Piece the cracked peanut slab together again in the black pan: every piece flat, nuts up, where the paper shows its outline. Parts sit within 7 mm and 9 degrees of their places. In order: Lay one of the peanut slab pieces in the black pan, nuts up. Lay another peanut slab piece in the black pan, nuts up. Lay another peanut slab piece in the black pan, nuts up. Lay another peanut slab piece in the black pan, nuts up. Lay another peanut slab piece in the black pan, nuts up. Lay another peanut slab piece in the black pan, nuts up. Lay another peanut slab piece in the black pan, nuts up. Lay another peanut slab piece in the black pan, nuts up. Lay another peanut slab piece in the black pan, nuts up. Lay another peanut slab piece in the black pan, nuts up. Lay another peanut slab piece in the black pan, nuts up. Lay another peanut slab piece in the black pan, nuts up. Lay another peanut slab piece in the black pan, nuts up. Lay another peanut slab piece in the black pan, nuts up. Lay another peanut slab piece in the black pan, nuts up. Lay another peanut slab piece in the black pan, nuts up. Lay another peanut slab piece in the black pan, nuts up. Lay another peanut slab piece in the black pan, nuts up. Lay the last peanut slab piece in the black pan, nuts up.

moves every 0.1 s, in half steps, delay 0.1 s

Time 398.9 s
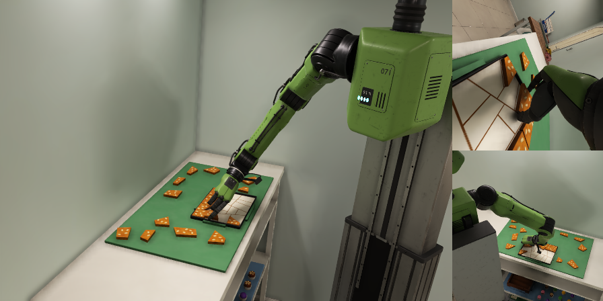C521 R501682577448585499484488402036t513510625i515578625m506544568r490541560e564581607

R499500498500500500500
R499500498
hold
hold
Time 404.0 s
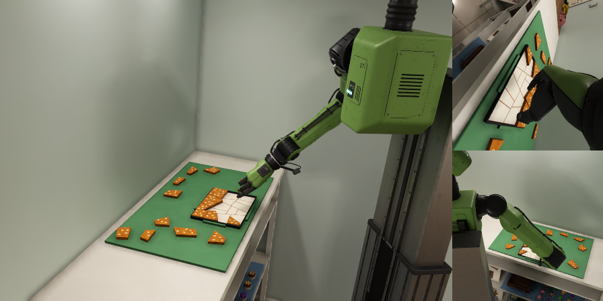C521 R527672603453572551446522419040t515509625i515584625m506543574r490540566e616586615

R469490455533500492500
R471492456531498487500
R471492456529496483500
R470490453527494478500
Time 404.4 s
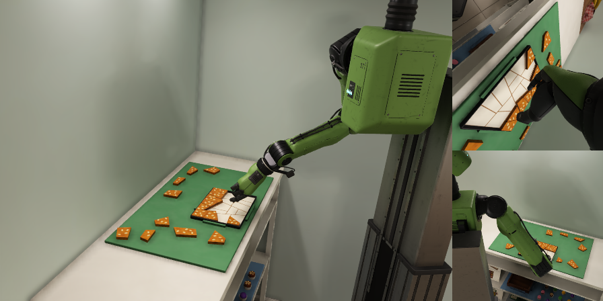C521 R521670594458562567450545426040t515509625i515584625m506543574r490540566e616601601

R467492451524492474500
R467494451520488470500
R466494453517486468500
R467494454512484468500
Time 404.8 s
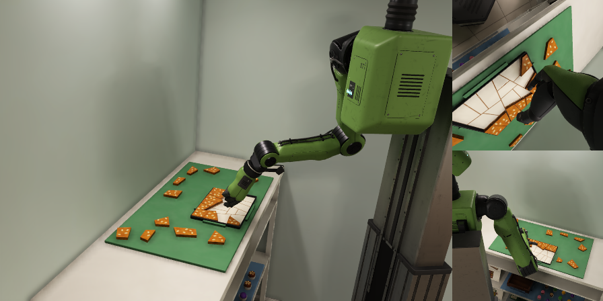C521 R514668584465559573468565431040t515509625i515584625m506543574r490540566e605614583

R469494455508482466500
R470496458506480467500
R469496459503478468500
R473498461503478468500
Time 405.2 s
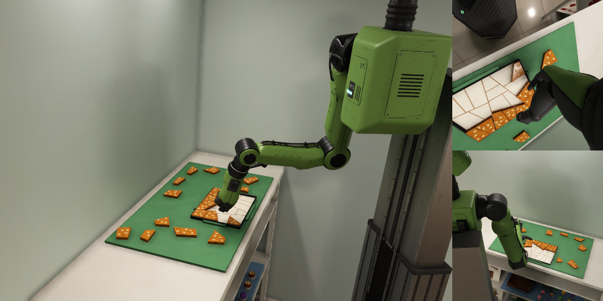C521 R508667576468562571492573432040t515509625i515584625m506543574r490540566e594618573

R475500462501480467500
R475500465499480468500
R475498465499478468500
R477502466496478469500
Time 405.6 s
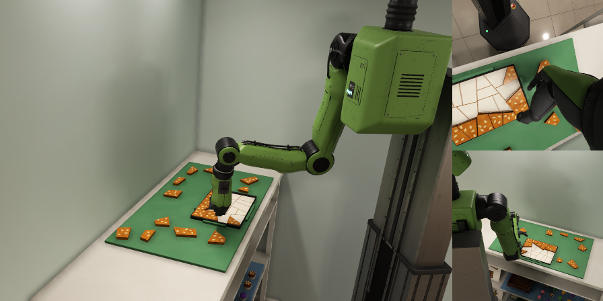C521 R502667567474570566525571434040t515509625i515584625m506543574r490540566e575619561

R481504468496478469500
R483504468496478469500
R483502468493478469500
R485504468493478469500
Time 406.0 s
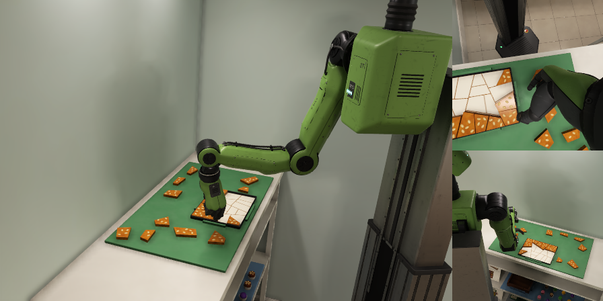C521 R498668560481578559552560438040t515509625i515584625m506543574r490540566e562616555

R487506469493476469500
R489506469491476470500
R491506469491478470500
R495508470490478472500
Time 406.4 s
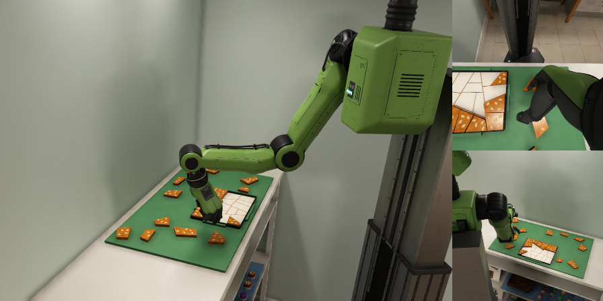C521 R496670553490585551573541446040t515509625i515584625m506543574r490540566e550611549

R499508472490476472500
R503508472488476471500
R508508472488478471500
R514508473488478471500
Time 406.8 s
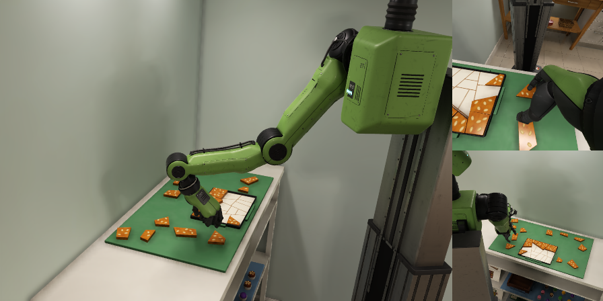C521 R497672547501590543589519458040t515509625i515584625m506543574r490540566e540605544

R522508475485478472500
R528506476485478472500
R529504479487480473500
R518500487491488482500
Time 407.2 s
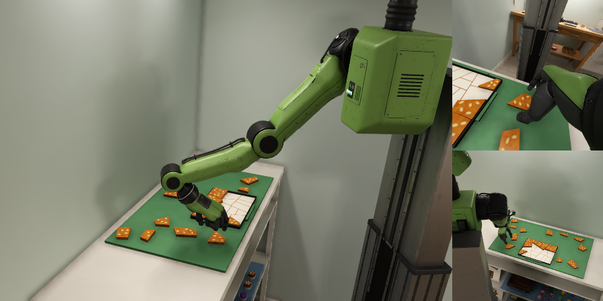C521 R503674542514593534596496472040t515509625i515584625m506543574r490540566e532598541

R506500497
hold
hold
hold
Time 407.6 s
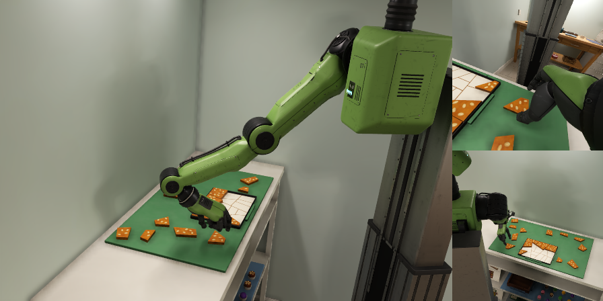C521 R504674541516593533596493474040t515509625i515584625m506543574r490540566e531597540

R501500498
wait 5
R500500500
hold
hold
R506518505495496506500
R512534508492494512500
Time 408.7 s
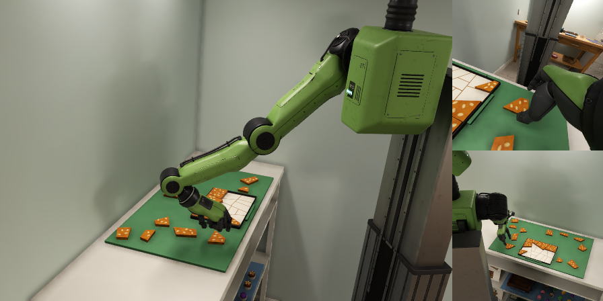C521 R504675541514594532597494475040t515509625i515584625m506543574r490540566e533599541

R513538509494496511500
R504534505496498507500t500503500i500498500
R500530500t500504500i500496500m500500499r500500499
R498522499t500502500i500498500m500500501r500500501
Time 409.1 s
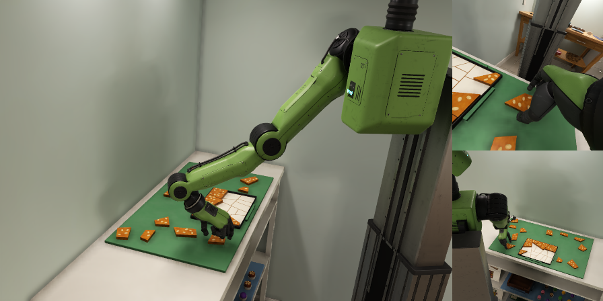C521 R506683543508595529597498477037t515511625i515583625m506543574r490540566e535600541

Rt500503500i500496500m500500499r500500499
R500502500500500500500t500499500i500501500m500500501r500500501
R504502502t500503500i500495500
Rt500504500i500495500
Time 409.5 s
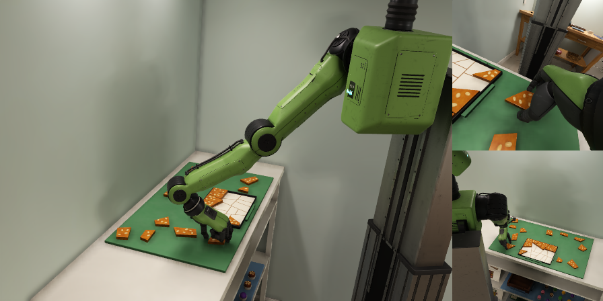C521 R505684542508595529597499477035t515512624i515580626m506543574r490540566e533599541

hold
Rt500505500i500495500
Ri500495500
Rt500505500i500495500
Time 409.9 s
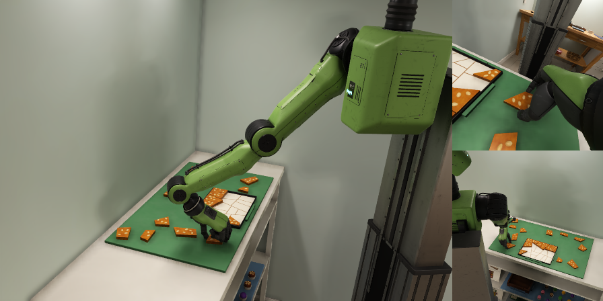C521 R505684543508595529597499477030t515513625i515574626m506543574r490540566e533599541

R504502500t500502500i500498500
Rt500506499i500495499m500500498r500500498
R503496499m500500497r500500497
R503488499t500507499i500495499m500500497
R500474500501500498500m500500497r500500497
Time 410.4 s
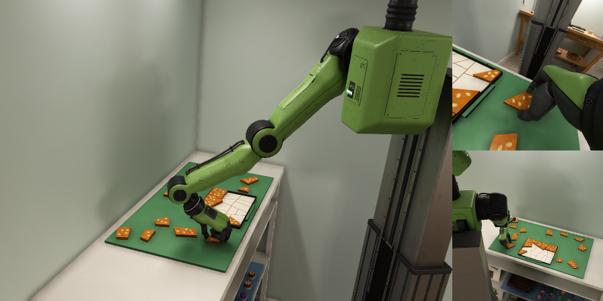C521 R505683543508595529597499477029t515515624i515573625m506543572r490540564e535600541

R501466498503502495500m500500497r500500497
R501464498507506490500i501495499m500500497
R499464497510508485500
R496474498509506487500m500500498r500501499
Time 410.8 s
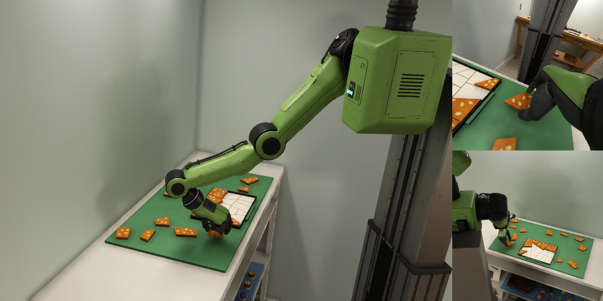C521 R506676542516593533596493474028t515515624i515573625m506544568r490540561e534600541

R498488499
R500496500
hold
hold
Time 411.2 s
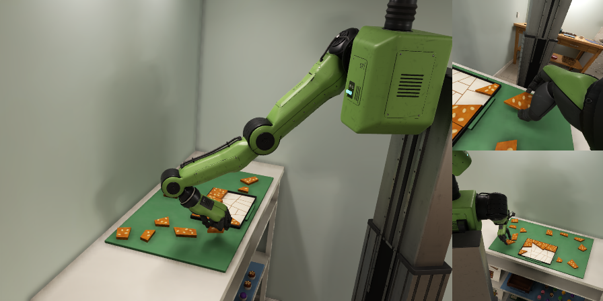C521 R506674542518592535596491473028t515515624i515573625m506544567r490541560e531597540

B500500504
B500500516
B500500534
R500500496 B500500550
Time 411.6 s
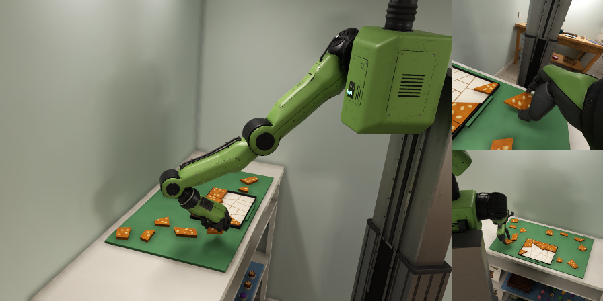C521 R504674538517592535597491477028t515515624i515573625m506544567r490541560e530597537

B500500560
B500500565
B500500563
B500500556
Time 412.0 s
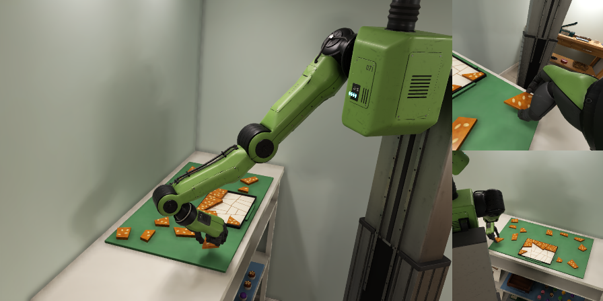C521 R502674516510592538600491496028t515515624i515573625m506544567r490541560e527597520

B500500543
B500500526
R500500503 B500500510
hold
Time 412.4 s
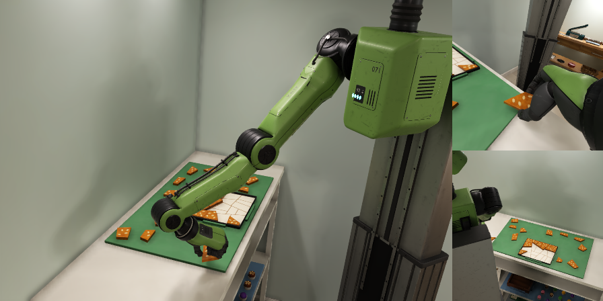C521 R502674506506592539599491505028t515515624i515573625m506544567r490541560e527597513

hold
hold
hold
R494498503508510509500
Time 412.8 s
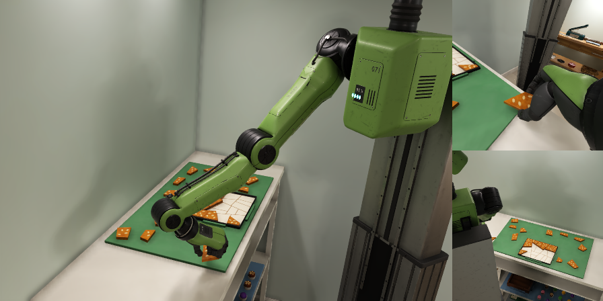C521 R502674507506592539600491504028t515515624i515573625m506544567r490541560e527597513

R487498510515522519500
R484498513518526521500
R486498511518526521500
R486496511515526521500
